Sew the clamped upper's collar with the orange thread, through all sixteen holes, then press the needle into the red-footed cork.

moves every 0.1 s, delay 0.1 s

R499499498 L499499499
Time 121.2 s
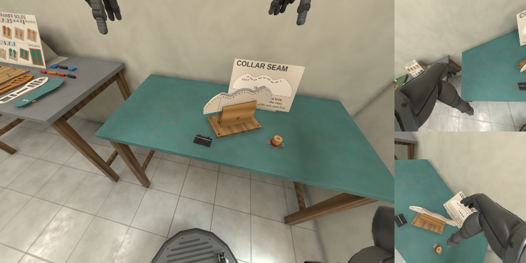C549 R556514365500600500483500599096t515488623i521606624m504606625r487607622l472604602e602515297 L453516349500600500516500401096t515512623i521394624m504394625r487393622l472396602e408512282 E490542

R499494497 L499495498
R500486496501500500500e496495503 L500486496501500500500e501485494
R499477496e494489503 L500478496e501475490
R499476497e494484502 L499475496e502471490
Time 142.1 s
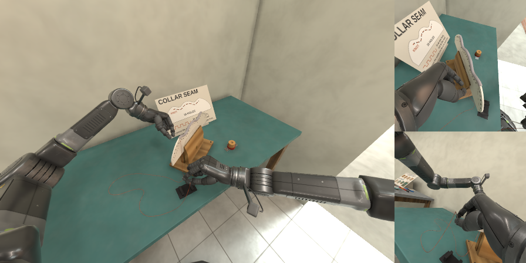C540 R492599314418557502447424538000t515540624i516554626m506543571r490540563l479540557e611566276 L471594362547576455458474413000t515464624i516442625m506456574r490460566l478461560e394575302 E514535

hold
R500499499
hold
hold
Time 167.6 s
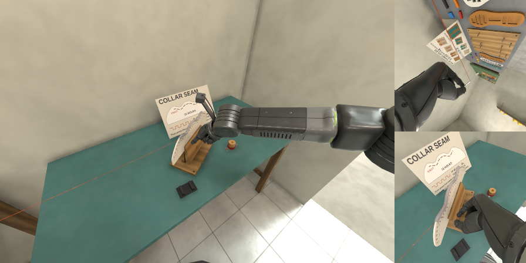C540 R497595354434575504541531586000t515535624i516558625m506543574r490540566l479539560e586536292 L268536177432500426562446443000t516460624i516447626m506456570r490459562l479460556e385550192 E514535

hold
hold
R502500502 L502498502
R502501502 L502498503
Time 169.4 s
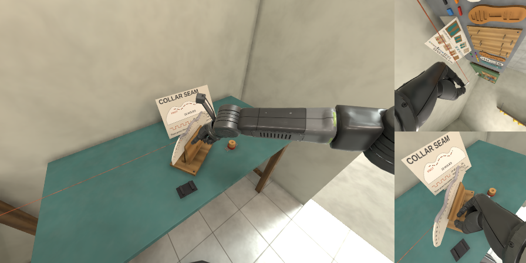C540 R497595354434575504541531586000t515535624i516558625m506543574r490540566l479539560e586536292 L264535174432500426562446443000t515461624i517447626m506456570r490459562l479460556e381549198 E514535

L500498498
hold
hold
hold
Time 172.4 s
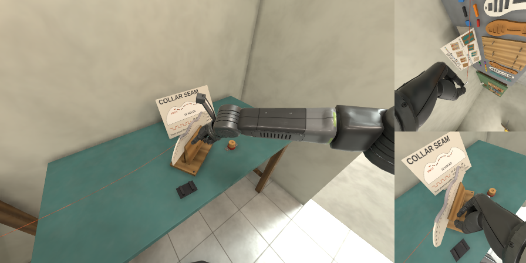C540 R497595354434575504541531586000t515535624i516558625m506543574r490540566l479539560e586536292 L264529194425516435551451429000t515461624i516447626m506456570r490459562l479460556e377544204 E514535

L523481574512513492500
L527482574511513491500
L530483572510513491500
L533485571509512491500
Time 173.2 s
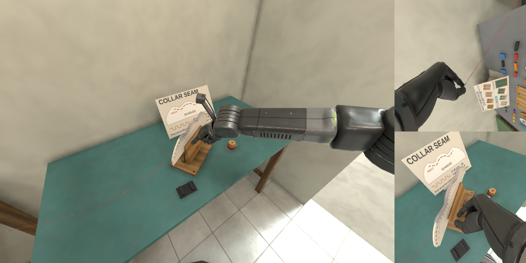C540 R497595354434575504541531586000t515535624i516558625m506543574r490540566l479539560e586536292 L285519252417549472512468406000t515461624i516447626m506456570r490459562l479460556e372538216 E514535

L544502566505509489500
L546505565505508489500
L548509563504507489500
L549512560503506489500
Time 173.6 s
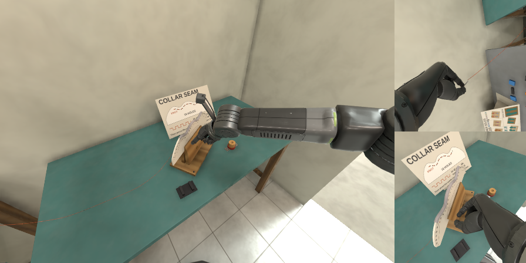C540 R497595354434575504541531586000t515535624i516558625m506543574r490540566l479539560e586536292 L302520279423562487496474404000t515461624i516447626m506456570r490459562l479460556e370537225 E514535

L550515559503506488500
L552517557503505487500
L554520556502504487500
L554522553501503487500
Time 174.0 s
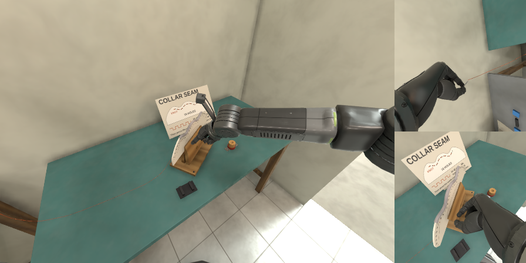C540 R497595354434575504541531586000t515535624i516558625m506543574r490540566l479539560e586536291 L322527303433574496484480403000t515461624i516447626m506456570r490459562l479460556e367540235 E514535

L555523550501503486500
L557524547501502485500
L559525545500501484500
L560526543500500483500
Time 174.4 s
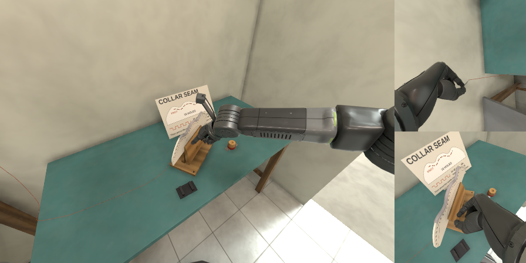C540 R497595354434575504541531586000t515535624i516558625m506543574r490540566l479539560e586536291 L345537324448585499477485404000t515461624i516447626m506456570r490459562l479460556e367543248 E514535

L561527541499500482500
L562527538498499480500
L562528536496498479500
L563528533495497478500
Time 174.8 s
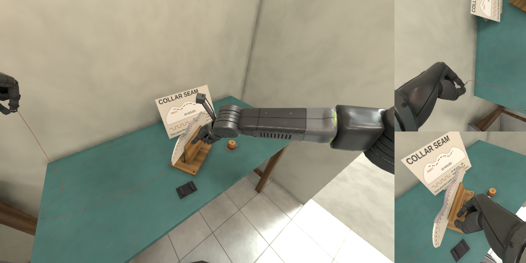C540 R497595354434575504541531586000t515535624i516558625m506543574r490540566l479539560e586536291 L369548341470595497474489404000t515461624i516447626m506456570r490459562l479460556e368547261 E514535

L564528531494497477500
L564528528493496476500
L563527525492496475500
L561526521490495475500
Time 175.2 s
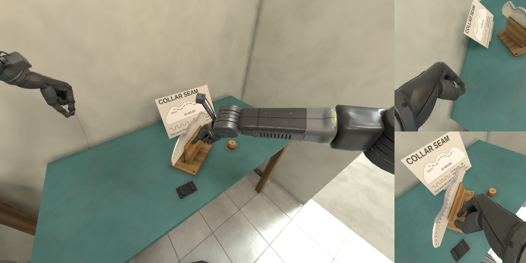C540 R497595354434575504541531586000t515535624i516558625m506543574r490540566l479539560e586536291 L396560353502599488475488404000t515461624i516447626m506456570r490459562l479460556e372552274 E514535

L558524518489495475500
L555523515489495475500
L552522513489495476500
L549520510488495477500e510515513
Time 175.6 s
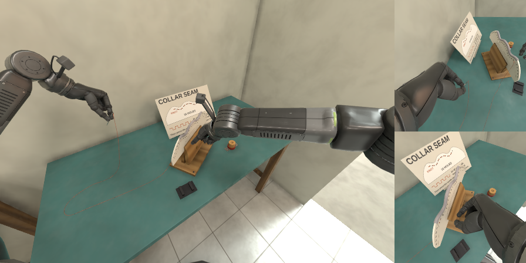C540 R497595354434575504541531586000t515535624i516558625m506543574r490540566l479539560e586536291 L420571361536590475476482404000t515461624i516447626m506456570r490459562l479460556e377559284 E514535

L546519509488495477500e509515511
L542517507487494476500
L538517506487494477500
L535515505487493477500
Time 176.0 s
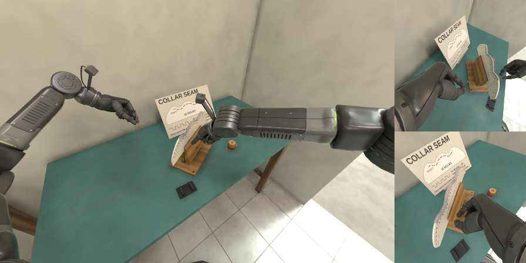C540 R497595354434575504541531586000t515535624i516558625m506543574r490540566l479539560e586536291 L440578365564568464476474407000t515461624i516447626m506456570r490459562l479460556e381565289 E514535

L533514504488493477500
L530513503487493477500
L528513502487493477500
L525512502487493478500
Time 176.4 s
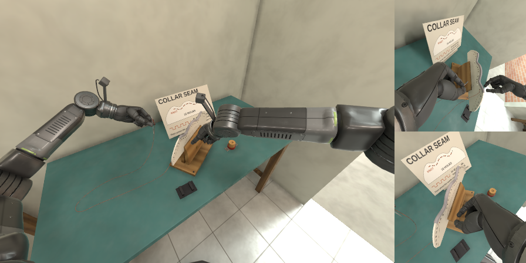C540 R497595354434575504541531586000t515535624i516558625m506543574r490540566l479539560e586536291 L454583367585537461474465410000t515461624i516447626m506456570r490459562l479460556e384574290 E514535

L523512501487492477500
L520510501487492477500
L519511499486493478500
L516510499487493478500
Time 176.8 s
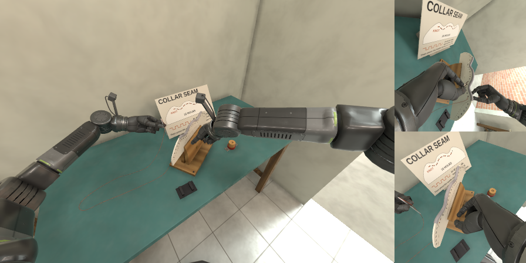C540 R497595354434575504541531586000t515535624i516558625m506543574r490540566l479539560e586536291 L463587368594502467471457414000t515461624i516447626m506456570r490459562l479460556e386584288 E514535

L514509498487493479500
L511508498489494482500e512529488
L509505497491495485500e514528489
L506504497493496489500e513524490
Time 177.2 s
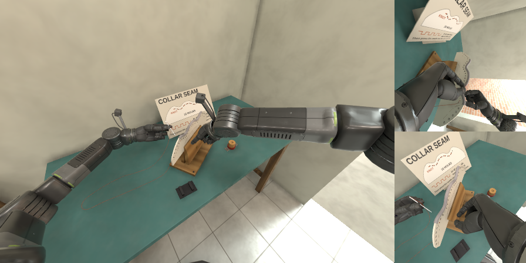C540 R497595354434575504541531586000t515535624i516558625m506543574r490540566l479539560e586536291 L469590369593470478466452419000t515461624i516447626m506456570r490459562l479460556e390595284 E514535

L504502497495497492500e510518492
L502501498497499495500
hold
L501499499500500500500
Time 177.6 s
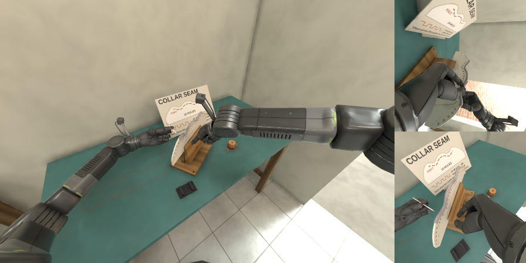C540 R497595354434575504541531586000t515535624i516558625m506543574r490540566l479539560e585536291 L470591369589457485463450422000t515461624i516447626m506456570r490459562l479460556e394602281 E514535

hold
hold
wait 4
L502500498499498497500
L503502496498497495500e507513491
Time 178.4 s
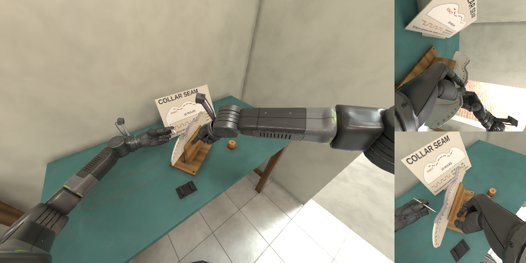C540 R497595354434575504541531586000t515535624i516558625m506543574r490540566l479539560e585536291 L470591369589457485463450422000t515461624i516447626m506456570r490459562l479460556e395602281 E514535

L505504495496496493500e510518488
L504504495496496492500e511518487
L504504495496495492500e510516488
L504503495497495493500
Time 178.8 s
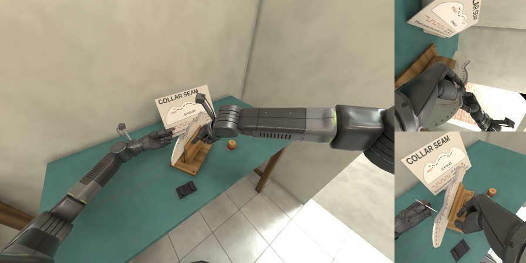C540 R497595354434575504541531586000t515535624i516558625m506543574r490540566l479539560e585536291 L471593368585449491462450422000t515461624i516447626m506456570r490459562l479460556e398608277 E514535

L504503496497496494500
L503503496498497495500e510512491
L503502497498498495500e511512492
L502501497498498497500
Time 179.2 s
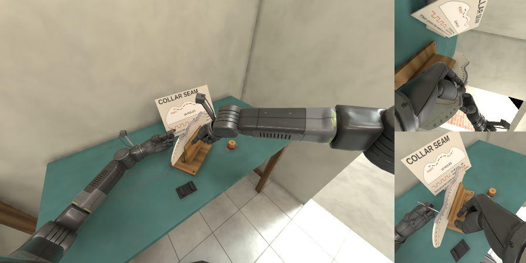C540 R497595354434575504541531586000t515535624i516558625m506543574r490540566l479539560e585536291 L472594367581441498462450422000t515461624i516447626m506456570r490459562l479460556e401613273 E514535

L503500497499499498500e506506496
L504499496e505505497
L506500496
L505500496501500501500
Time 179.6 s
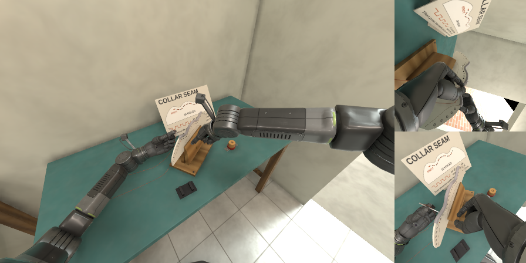C540 R497595354434575504541531586000t515535624i516558625m506543574r490540566l479539560e585536291 L473595366579438501462450422000t515461624i516447626m506456570r490459562l479460556e404616271 E514535

L502500497502502504500
L500500497504505508500
L500500498505507510500
L501501497505507511500
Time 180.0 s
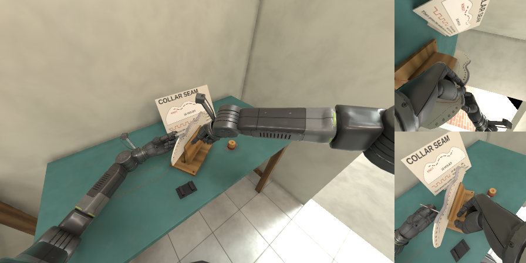C540 R497595354434575504541531586000t515535624i516558625m506543574r490540566l479539560e585536291 L474595365582442497462450422000t516461624i516447626m506456570r490459562l479460556e403615272 E514535

L501500498505507511500
L502500497506507511500
L502498498506507511500
L503499498505507511500
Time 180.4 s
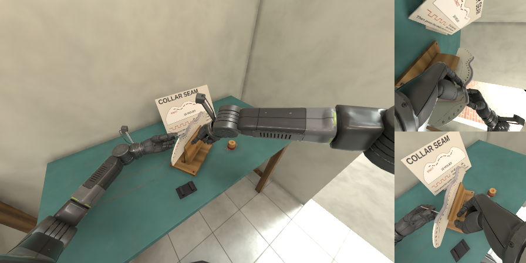C540 R497595354434575504541531586000t515535624i516558625m506543574r490540566l479539560e586536291 L474597364588455485462450422000t516461624i516447626m506456570r490459562l479460556e399610276 E514535

L503498498505506510500
L503498498504505508500
hold
hold
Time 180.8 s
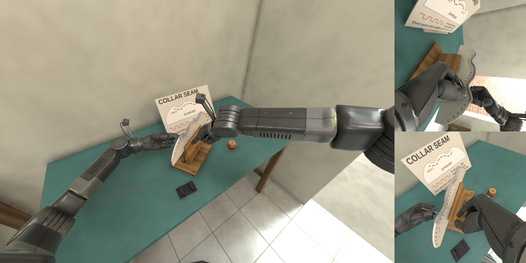C540 R497595354434575504541531586000t515535624i516558625m506543574r490540566l479539560e586536291 L474597364592469475462450422000t516461624i516447626m506456570r490459562l479460556e398606281 E514535

hold
hold
hold
hold
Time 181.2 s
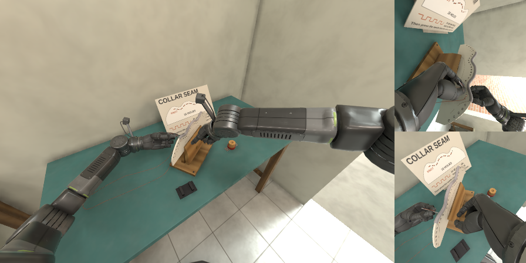C540 R497595354434575504541531586000t515535624i516558625m506543574r490540566l479539560e586536291 L474597364592470474462450422000t516461624i516447626m506456570r490459562l479460556e397605281 E514535

hold
hold
hold
hold
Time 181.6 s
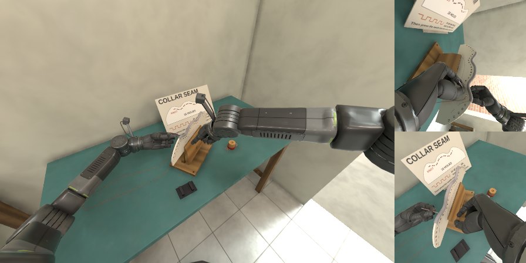C540 R497595354434575504541531586000t515535624i516558625m506543574r490540566l479539560e586536291 L474597364592470474462450422000t516461624i516447626m506456570r490459562l479460556e397605281 E514535

hold
hold
hold
hold
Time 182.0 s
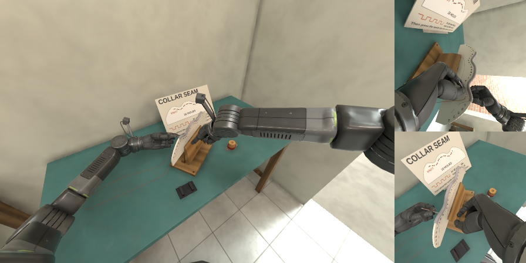C540 R497595354434575504541531586000t515535624i516558625m506543574r490540566l479539560e586536291 L474597364592470474462450422000t516461624i516447626m506456570r490459562l479460556e397605281 E514535

hold
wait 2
L498498500
L495498502
L493498503
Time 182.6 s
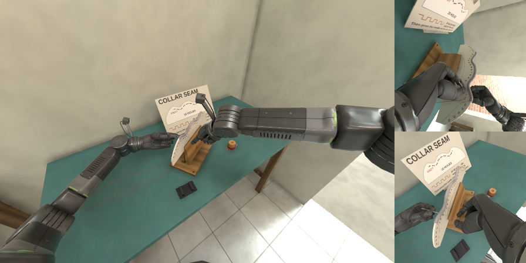C540 R497595354434575504541531586000t515535624i516558625m506543574r490540566l479539560e586536291 L474597364592470474462450422000t516461624i516447626m506456570r490459562l479460556e397605281 E514535

L495498502
L497499501
hold
hold
